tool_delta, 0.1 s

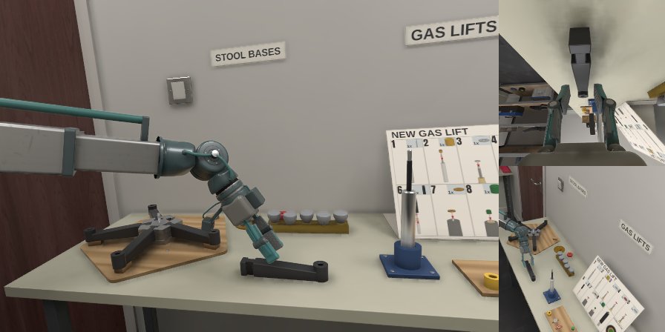R 29 283 589, 54 83 -14, 25 0 97, 41. Base. Camera 343, -1 17 98, 100 7 0

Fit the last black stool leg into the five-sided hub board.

R515501522 B500500500
